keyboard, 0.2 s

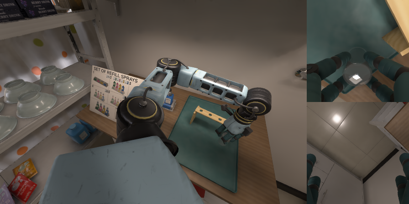R 512 250 -162, 0 100 0, -22 0 98, 112, tips 19 -66 131, 19 66 131, -19 66 131, -19 -66 131. L 321 475 258, 1 100 0, 96 -1 28, 16, tips 19 15 130, 19 -17 130, -19 -17 130, -19 16 130. Base. Head 77 45. Camera 604, 0 70 71, 100 0 0

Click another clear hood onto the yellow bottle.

L> a29 r13 w36 x15
